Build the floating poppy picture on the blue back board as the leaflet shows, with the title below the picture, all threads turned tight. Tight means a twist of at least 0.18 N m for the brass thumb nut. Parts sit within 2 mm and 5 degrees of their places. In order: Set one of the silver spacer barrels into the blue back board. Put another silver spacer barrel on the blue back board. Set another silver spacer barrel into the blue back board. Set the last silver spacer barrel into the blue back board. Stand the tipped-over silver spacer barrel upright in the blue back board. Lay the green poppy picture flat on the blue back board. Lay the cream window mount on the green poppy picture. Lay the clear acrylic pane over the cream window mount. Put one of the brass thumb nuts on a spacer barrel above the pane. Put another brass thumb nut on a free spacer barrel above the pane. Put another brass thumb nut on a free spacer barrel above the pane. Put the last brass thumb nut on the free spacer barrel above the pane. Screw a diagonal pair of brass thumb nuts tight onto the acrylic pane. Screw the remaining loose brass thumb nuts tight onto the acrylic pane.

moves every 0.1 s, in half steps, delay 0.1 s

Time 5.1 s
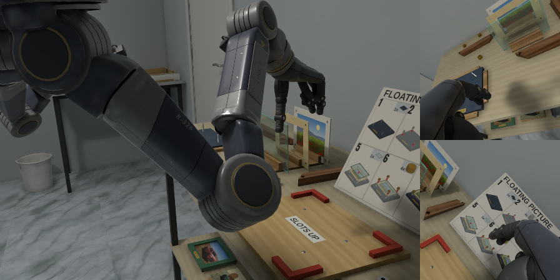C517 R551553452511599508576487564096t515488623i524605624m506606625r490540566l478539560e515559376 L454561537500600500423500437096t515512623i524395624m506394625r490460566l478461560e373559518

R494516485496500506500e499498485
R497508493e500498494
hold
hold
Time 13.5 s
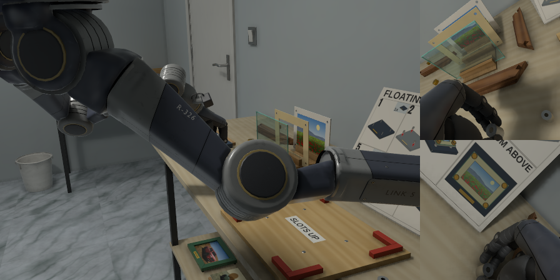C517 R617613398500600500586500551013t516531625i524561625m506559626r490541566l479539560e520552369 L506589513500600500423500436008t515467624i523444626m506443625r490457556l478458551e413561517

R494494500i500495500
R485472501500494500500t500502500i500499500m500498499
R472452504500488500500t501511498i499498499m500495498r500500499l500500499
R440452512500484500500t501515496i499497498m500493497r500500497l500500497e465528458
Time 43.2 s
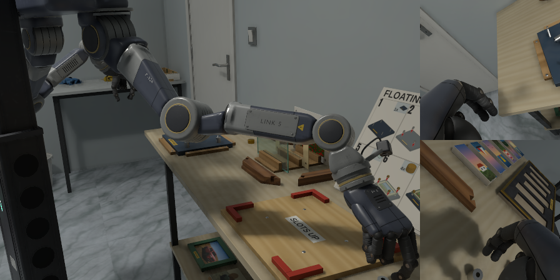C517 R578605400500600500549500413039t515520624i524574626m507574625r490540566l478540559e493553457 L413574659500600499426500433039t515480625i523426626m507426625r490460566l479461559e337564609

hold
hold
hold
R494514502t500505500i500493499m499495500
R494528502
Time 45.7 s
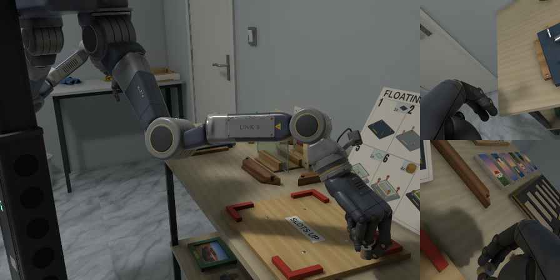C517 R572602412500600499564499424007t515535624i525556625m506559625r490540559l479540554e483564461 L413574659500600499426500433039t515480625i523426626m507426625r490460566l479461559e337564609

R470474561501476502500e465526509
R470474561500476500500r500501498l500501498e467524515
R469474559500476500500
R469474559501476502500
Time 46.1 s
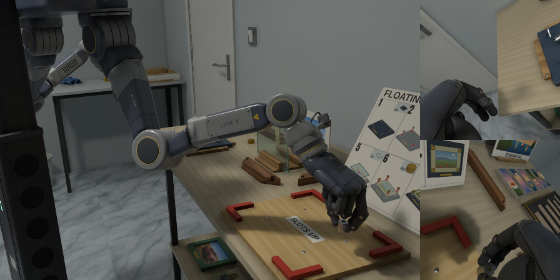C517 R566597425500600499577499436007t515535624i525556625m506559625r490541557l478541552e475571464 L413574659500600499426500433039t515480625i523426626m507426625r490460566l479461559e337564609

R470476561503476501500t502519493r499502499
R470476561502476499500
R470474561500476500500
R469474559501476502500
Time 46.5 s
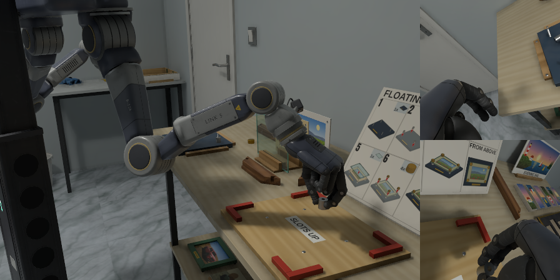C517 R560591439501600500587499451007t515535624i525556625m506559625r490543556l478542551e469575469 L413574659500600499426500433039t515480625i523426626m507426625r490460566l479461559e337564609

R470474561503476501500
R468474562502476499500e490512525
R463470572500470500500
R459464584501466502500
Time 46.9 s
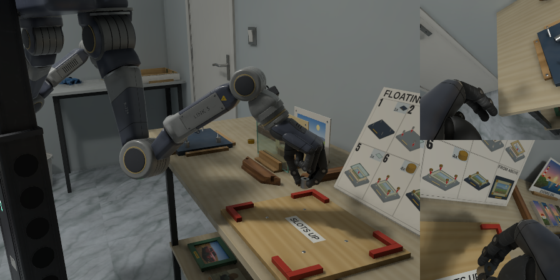C517 R553585453501600500595499468007t515535624i525556625m506559625r490543556l478542551e466578473 L413574659500600499426500433039t515480625i523426626m507426625r490460566l479461559e337564609

R455462590501464502500
R454462593501464502500
R455462590500464500500
R459466584503468501500
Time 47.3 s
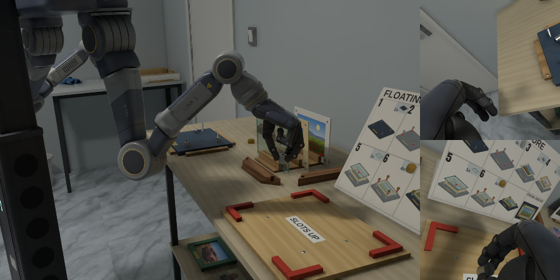C517 R544577472500600499600500494007t515535624i525556625m506559625r490543556l478542551e463580477 L413574659500600499426500433039t515480625i523426626m507426625r490460566l479461559e337564609

R474480551503480501500
R491492516
hold
hold
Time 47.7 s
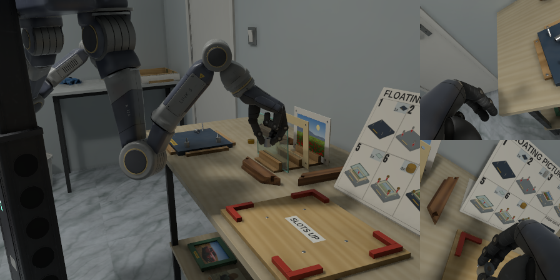C517 R538573484500600500599500510007t515535624i525556625m506559625r490543556l478542551e464580478 L413574660500600499426500433039t515480625i523426626m507426625r490460566l479461559e337564609

hold
hold
hold
R500500496
hold
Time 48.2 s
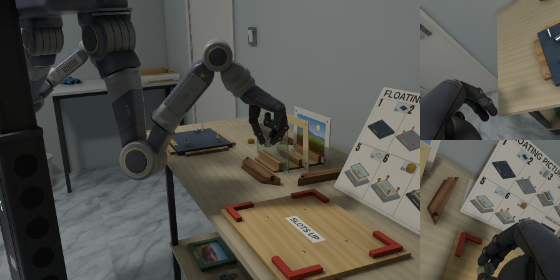C517 R539573484500600500600500510007t515535624i525556625m506559625r490543556l478542551e464580478 L413574660500600499426500433039t515480625i523426626m507426625r490460566l479461559e337564609

hold
hold
R479488540500486500500e501498497
R460476580500472500500e504498500
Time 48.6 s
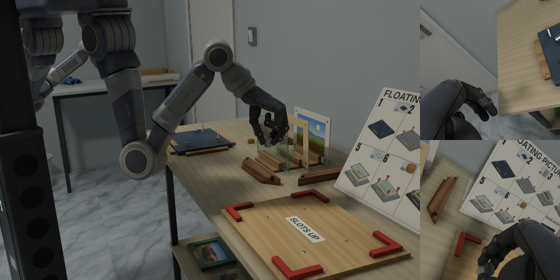C517 R539573484500600500600500510007t515535624i525556625m506559625r490543556l478542551e464580478 L413574659500600499426500433039t515480625i523426626m507426625r490460566l479461559e337564609

R453474595500466500500e508500505
R452480598500466500500e512500508
R451486596500466500500
R453490595501466502500
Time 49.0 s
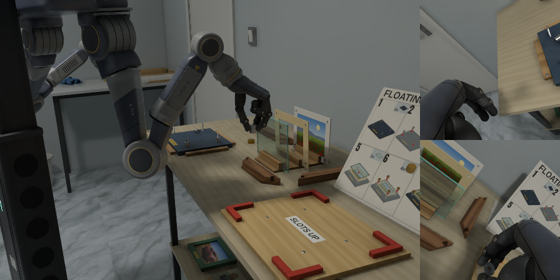C517 R530568504500600500595500533007t515535624i525556625m506559625r490543556l478542551e465580479 L413574660500600499426500433039t515480625i523426626m507426625r490460566l479461559e337564609

R453494595501466502500
R453496595502466499500
R451498596502466499500
R451500596501466502500e526492512
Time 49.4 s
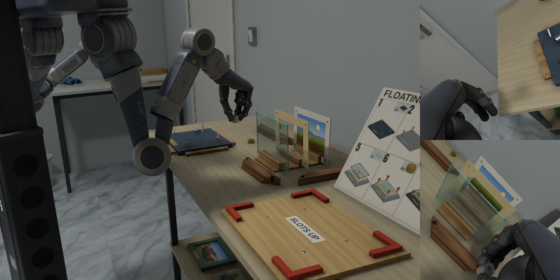C517 R520567525500600500583500556007t515535624i525556625m506559625r490543556l478542551e469580483 L413574660500600499426500433039t515480625i523426626m507426625r490460566l479461559e337564609

R453500595501464502500e532490511
R455500594502464499500e537488518
R453500595502464499500
R453498595503464501500
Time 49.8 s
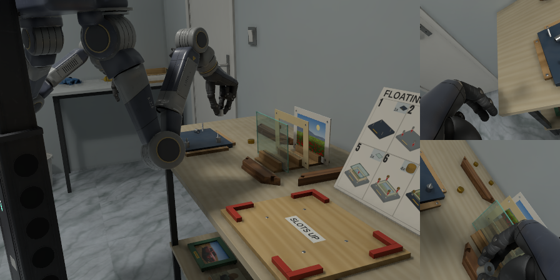C517 R510567547500600499565500576007t515535624i525556625m506559625r490543556l478542551e476578486 L413574660500600499426500433039t515480625i523426626m507426625r490460566l479461559e337564609

R453498595503462501500
R453498595502462499500
R453498595502464499500
R455500594500464500500
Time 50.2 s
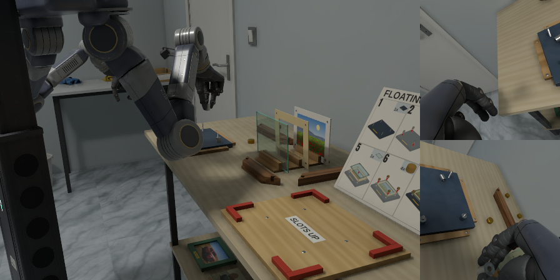C517 R499567569500600500541500591007t515535624i525556625m506559625r490543556l478542551e486573494 L413574660500600499426500433039t515480625i523426626m507426625r490460566l479461559e337564609

R455500594501464502500e540466555
R453498595503464501500
R455498594503464501500
R456498596502464499500
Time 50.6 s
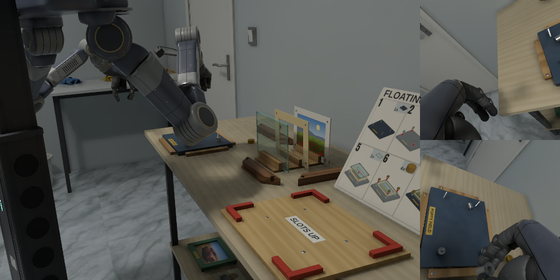C517 R489567590500600499514501599007t515535624i525556625m506559625r490543556l478542551e495566507 L413574660500600499426500433039t515480625i523426626m507426625r490460566l479461559e337564609

R456498596502464499500
R456498596503464501500
R456500596504466500500
R457502594504466500500
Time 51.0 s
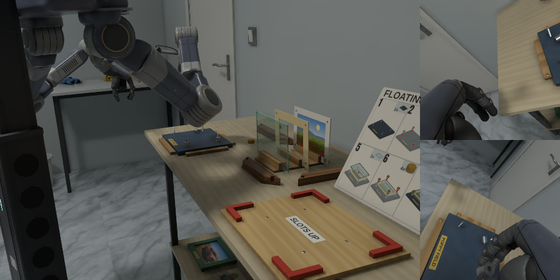C517 R479567612500600499486501599007t515535624i525556625m506559625r490543556l478542551e497558524 L413574660500600499426500433039t515480625i523426626m507426625r490460566l479461559e337564609

R458510591503464501500t503519493i496489495m499489494
R461524588503464501500e478458571
R465546578502464499500
R473564564502464499500
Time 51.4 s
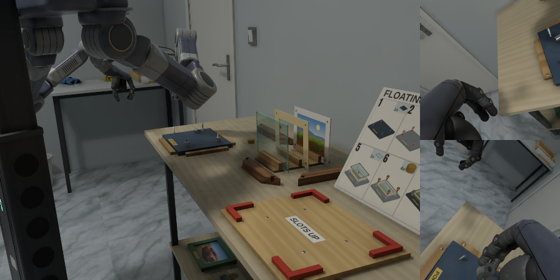C517 R469570633500600499460501592008t516535624i523556625m506558625r490543556l478542551e494548541 L413574660500600499426500433039t515480625i523426626m507426625r490460566l479461559e337564609

R481582546503464501500
R488592530503466501500
R496582517504474500500t501519493m500490495
R499560509504482500500
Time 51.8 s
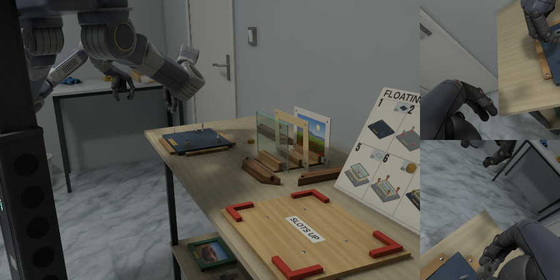C517 R464587645500600499437501577008t516535624i523557625m506558625r490543556l478542551e485546551 L413574660500600499426500433039t515480625i523426626m507426625r490460566l479461559e337564609

R501534502502490499500
R499512498
hold
R500498496t500519493
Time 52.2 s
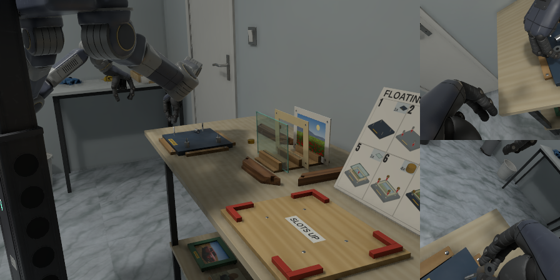C517 R463596646500600500430500571008t516535624i523557625m506558625r490543556l478542551e481546553 L413574660500600499426500433039t515480625i523426626m507426625r490460566l479461559e337564609

hold
hold
hold
hold
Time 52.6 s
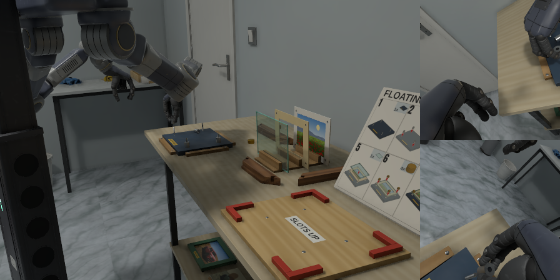C517 R463596646500600500430500571008t516535624i523557625m506558625r490543556l478542551e481546553 L413574660500600499426500433039t515480625i523426626m507426625r490460566l479461559e337564609

hold
R500496496
hold
R500498496
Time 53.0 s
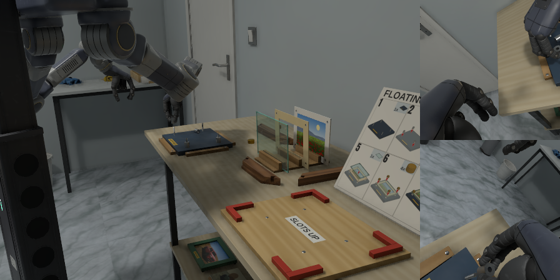C517 R464596646500600500430500571008t516535624i523556625m506558625r490543556l478542551e481546553 L413574660500600499426500433039t515480625i523426626m507426625r490460566l479461559e337564609

hold
Rt500519493i499489496
R499502496
R498510494503500501500
R498514494
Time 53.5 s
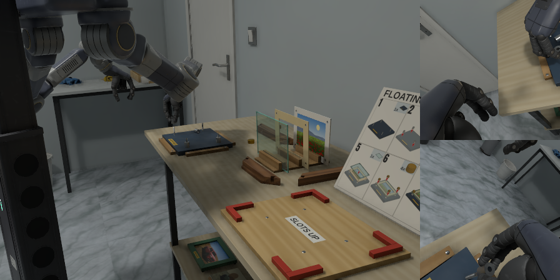C517 R463597646500600500430500571007t515535624i524556625m506559625r490543556l478542551e481546553 L413574660500600499426500433039t515480625i523426626m507426625r490460566l479461559e337564609

R500512496
R499510496
R499508496
R500508496502500499500
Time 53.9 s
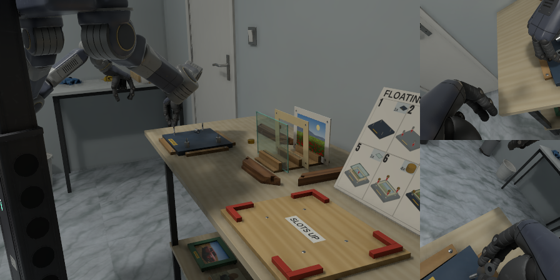C517 R463600646500600501430499571007t515535624i525555625m506559625r490543556l478542551e481548552 L413574660500600499426500433039t515480625i523426626m507426625r490460566l479461559e337564609

R501510497
R501510497
hold
hold
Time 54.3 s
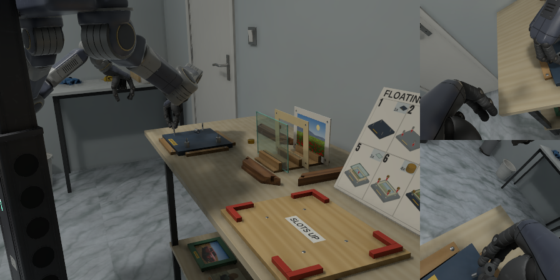C517 R463602646500600502430499571007t515535624i525555625m506559625r490543556l478542551e480549552 L413574660500600499426500433039t515480625i523426626m507426625r490460566l479461559e337564609

hold
R499512496
R499524496
R499528496
R499524496
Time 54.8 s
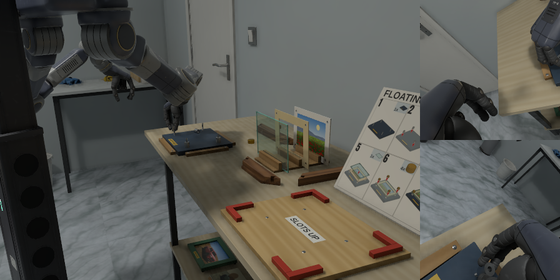C517 R463605646500600502430499571007t515535624i525555625m506559625r490543556l478542551e479549552 L413574660500600499426500433039t515480625i523426626m507426625r490460566l479461559e337564609

R500514496
R500504496
hold
hold
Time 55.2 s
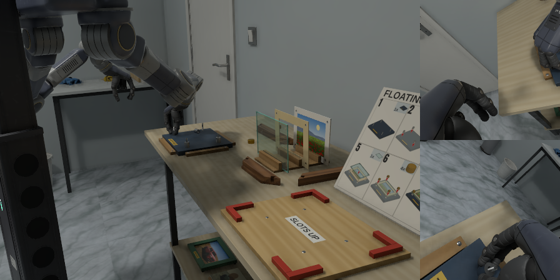C517 R463609646500600502430499571007t514535624i525555625m506559625r490543556l478542551e478550552 L413574660500600499426500433039t515480625i523426626m507426625r490460566l479461559e337564609

Li500499500
Lt500503501i499495501m499504498
Rt503519493i497490496 Lt500513501i497485501m498517487
Lt500524500i495478500m499530467
Lt501527498i495475498m500525458
Lt501521497i495482497m501513464
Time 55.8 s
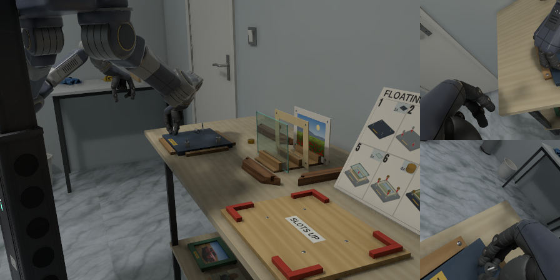C517 R463609646500600502430499571007t515535624i524556625m506559625r490543556l478542551e478550552 L413574660500600499426500433049t514492626i521413627m505443612r490460566l479461559e337564609

Lm501502484
Lt500504499i498497499m501501494
Lm500500496
Rt501514495i498492497m500492496 L499500496t500491501i499504501
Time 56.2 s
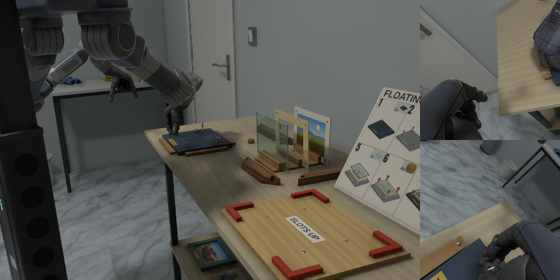C517 R463609646500600502430499571007t515535624i524556625m506559625r490543556l478542551e478550552 L413574660500600499426500433072t515512623i516395624m506456578r490460566l479461559e337564609

R499494498t500505499i499497499m500497499 L497504486503500503500t500488501i499511501
R499490498t500499500i500501500m500501500 L495508476506500504500t500487501i500511501
R499482496t500498500i500502500m500502500 L494510474506500504500t500487500i500513500
R500470496500502500500t500498500i500504500m500504500 L494510472506502504500t500487500i500513500
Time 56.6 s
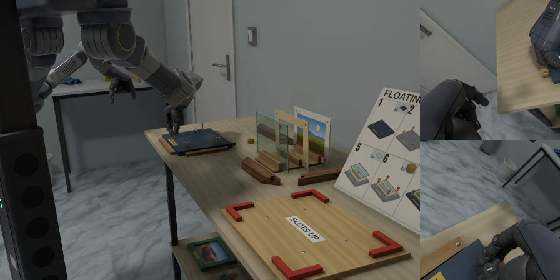C517 R463608646500600502430499571010t515533624i524556625m506559625r490543556l478542551e478550552 L412576658498600501426500433056t515501624i515405625m506456574r490460566l479461559e337565606

R503454492500508500500t500497500i500504500m500504500e522496490 L500510472507502506500t500487500i500513500
R505442485500516500500t500488500i500515500m500513500r500498504l500499504e532502477 L506512472507502506500t500487500i500513500
R518436463500526500500i500515500r500499504l500499503 L514512469509502507500t500489500i500512500
R529434442500534500500r500498507l501498506 L519512467512502508500t500491500i500512500
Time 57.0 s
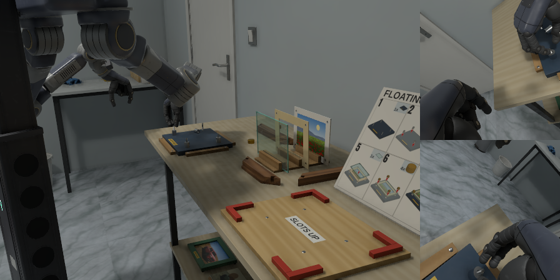C517 R464599645500600502435499576020t515529624i524562625m506565625r490543556l478541551e483550549 L412578652495600506425500433033t515486624i515420625m506456574r490460566l479461559e337568601

R537436428499538503500l500500503 L521512466512502510500t500492500i500505500
R536438426499538503500r500500504l500500503 L528512466511502511500t500498500i500504500
R534442427498536501500r500500502l500500502 L556510472513502512500t500497500i500502500
R535446429498536501500r500500502 L585508480518504514500i500504499
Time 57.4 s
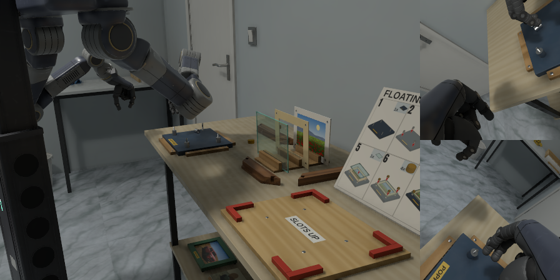C517 R471585631500600502458498591039t515520624i524574625m506574625r490541563l478540557e492557534 L417581646488598515424501435019t515476624i515429625m506456574r490460566l479461559e340571599

R537450428498536501500e520514452 L602510487519504516500i500502500e589492586
R540452425498536501500r500500502l501500501 L607514493519504516500t500494499i500506499r500500499e599486584
R540458420498536501500 L606520498521504516500t500499500i500500501r501500500e604482569
R541464418498536501500 L604524498520504514500t500494499i500504499r500500499e604478554
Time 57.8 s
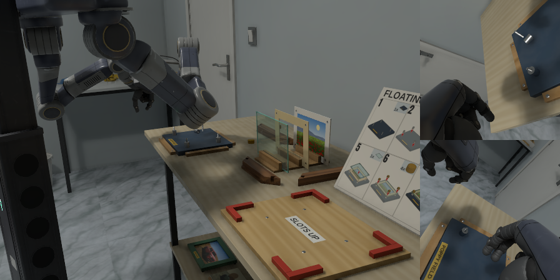C517 R479574615500600502484498599040t515520624i524574625m506574625r490541565l478540558e495561522 L437584644477593529423500437015t515475624i516432625m506456574r490460566l479461559e358569616

R542474415498536501500l500499501 L603528501520504514500t500502500i500498500r500500501e604474542
R544480413498538501500 L601532506520506514500
R544488413497538499500 L601534511518506514500i499497501
R544494413497536499500 L601536511518504514500
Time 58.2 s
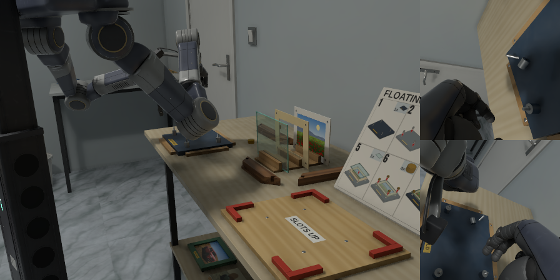C517 R489567597500600502513498599040t515520624i524574625m506574625r490541566l478539560e494566511 L460590645468584543421501439013t515473624i516433625m506456574r490460566l479461559e381564625

R545498410498536501500 L601536511518504514500
R545500410498536501500 L594536511518506514500
R545502412498536501500 L571536507515506511500
R544506414498536501500 L543536505511504506500e551482483
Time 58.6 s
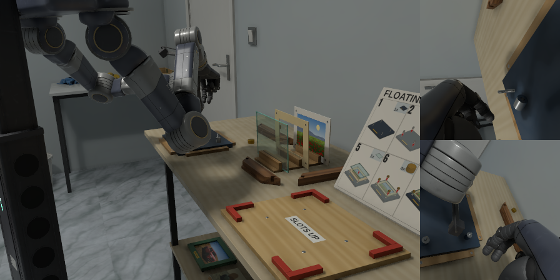C517 R499567577500600502541498591040t515520624i524574625m506574625r490541566l478539560e488572499 L481597648459573555419500441016t515474624i515431626m506456574r490460567l479461559e405558624

R541512418497536499500e462520461 L517524504506502504500
R537518424496536500500e457522465
R528528440498532501500e446524478
R520534458498526501500e439524487
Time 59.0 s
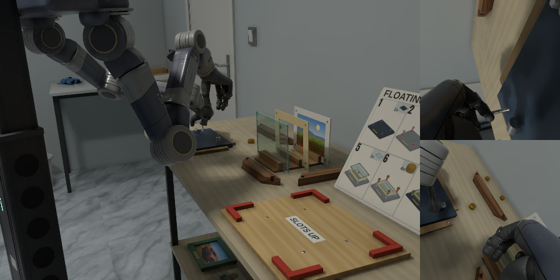C517 R508569559500600501564499576040t515520624i524574625m506574625r490541566l478539560e478577490 L487602649457568560419500442016t515474624i515431626m506456574r490460567l479461559e412555621

R508524477497516499500e462514495
hold
hold
R498500501
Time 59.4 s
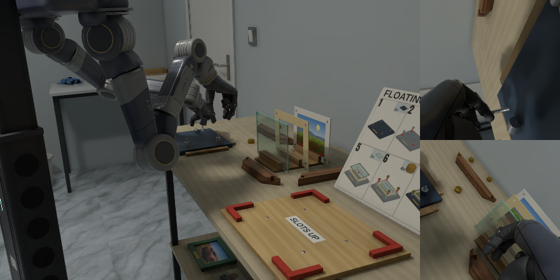C517 R511574553500600500574500567040t515520624i524574625m506574625r490541566l478539560e469581489 L487602649457568559419500442016t515474624i515431626m506456574r490460567l479461559e411555621

hold
L497508499
R497498499 L497520499
L497526499
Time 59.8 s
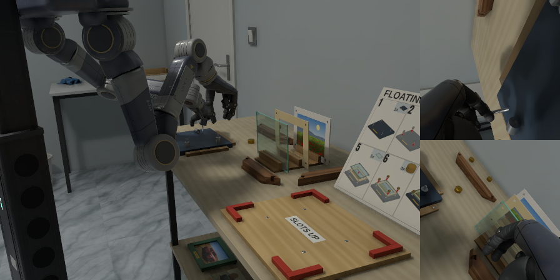C517 R511574553500600500574500568040t515520624i524574625m506574625r490541566l478539560e469581489 L487603649457568559419499442016t515474624i515431626m506456574r490460567l479461559e411556621

L497526499
L497520499
L499514498
L497508499
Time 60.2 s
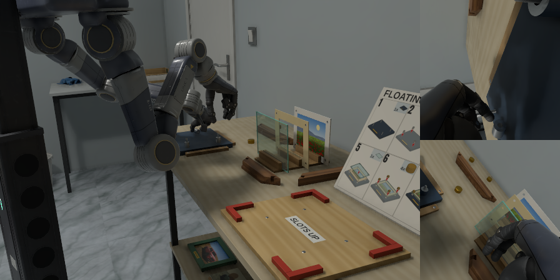C517 R511574553500600500574500568040t515520624i524574625m506574625r490541566l478539560e470581489 L487609649457568559419499442016t515474624i515431626m506456574r490460567l479461559e412557619

L497504499
hold
hold
Lt500498501i500505500
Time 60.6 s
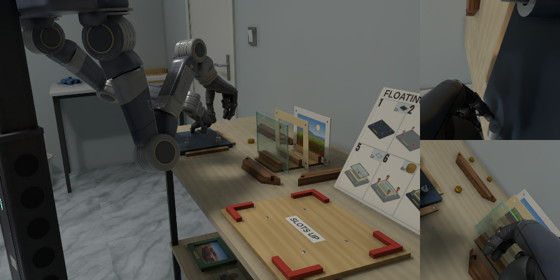C517 R511574553500600500574500568040t515520624i524574625m506574625r490541566l478539560e470581489 L487610649457568559419500442016t515474624i515431626m506456574r490460567l479461559e412558619

Lt500496501i500506500
Li500507499
Lt500494500i501507500
L498500501t500494500i501506500
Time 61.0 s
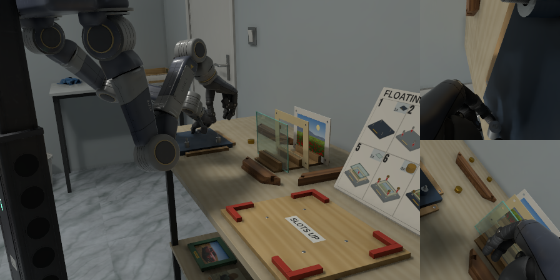C517 R511574553500600500574500568040t515520624i524574625m506574625r490541566l478539560e470581489 L487610649457568559419499442009t515471625i515437625m506456574r490460567l479461559e412558619

Lt500494499
Lt500497499i500503499
Lt501492497i501508497m500500499r500500498l500500499
Lt501488496i502513495m500500497r500500497l500500497
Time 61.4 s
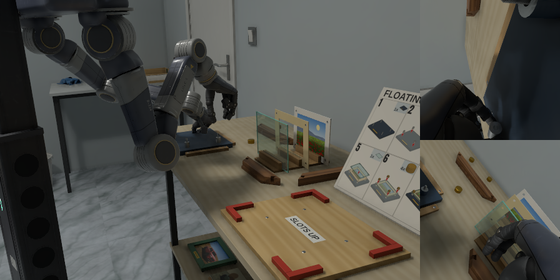C517 R511574553500600500574500568040t515520624i524574625m506574625r490541566l478539560e470581489 L487610649457568560418500442005t515468625i516440626m506456574r490460567l479461559e412558619

Lt501492497i501509497
Lt501491498i502510497m500500497r500500497
Lt501489497i502511496m500500497r500500497l501499498
Lt501488497i502512496m500500497l501499498
Lt501486496i502514495m500500497r500500497l501499498
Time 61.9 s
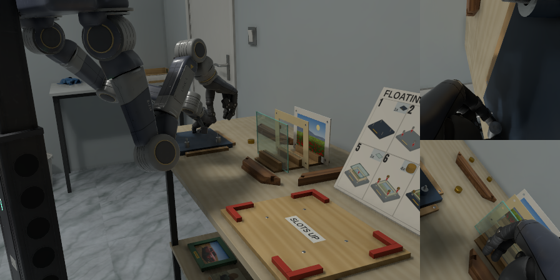C517 R511574553500600500574500568040t515520624i524574625m506574625r490541566l478539560e470581489 L487610649457568560419500442004t515467624i516441625m506456570r490460562l479460556e412558619

Lm500500497r500500497l500500498
Lm500500497l500500498
Lt502486496m500500497r500499497l500500498
L497494499m500500497l500499498
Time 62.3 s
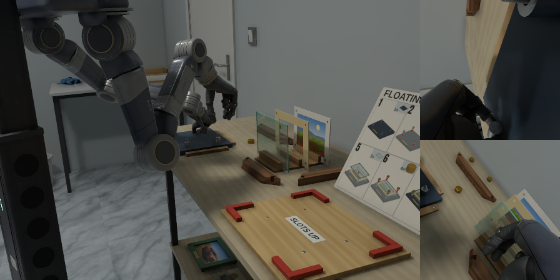C517 R511574553500600500574500568040t515520624i524574625m506574625r490541566l478539560e470581489 L487610649457568560419500442004t515467624i516441625m506456566r490460559l479460553e412558619

L497488499499500498500
L496482501494496490500t501490497i501510497m500499498r500499499
L497478503488492481500t501494498i501507498
L497476503484488474500r499498500
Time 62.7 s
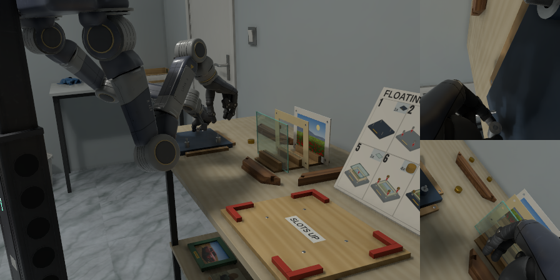C517 R511574553500600500574500568040t515520624i524574625m506574625r490541566l478539560e470581489 L487608649460572556420502440004t515467624i516440625m506455564r490459557l478459552e410558620

L495476504480488471500m500501501
L496478506480488469500i501507498r500499501l500500501
L497478508481486469500e472506511
L498480507482486470500
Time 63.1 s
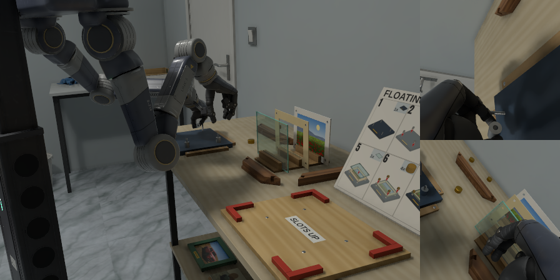C517 R511574553500600500574500568040t515520624i524574625m506574625r490541566l478539560e470581489 L487604650473587541427509432005t515468624i516440625m506456564r490457557l478459552e404560622

L499482509480488471500
L498486507480488469500
L497484510481486469500
L498486511480486469500
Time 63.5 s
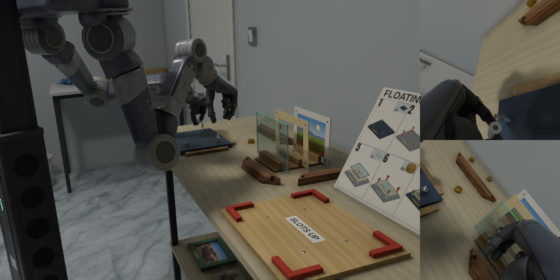C517 R511574553500600500574500568040t515520624i524574625m506574625r490541566l478539560e470581489 L488600651491596525437514424005t515468624i516440625m506456564r490457558l478459552e398562623

L500488511480488469500
L500488511481488469500
L500488511482488470500
L499490509480488471500e478510493
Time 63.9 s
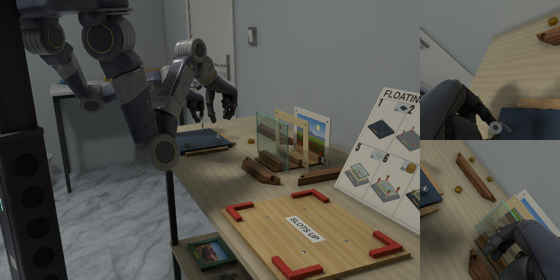C517 R511574553500600500574500568040t515520624i524574625m506574625r490541566l478539560e470581489 L489598653512599510449515416005t515468624i516440625m506456564r490457558l478459552e392566621

L500490511480488469500
L499490509480488469500
L499490509480486469500
L499492509481486469500
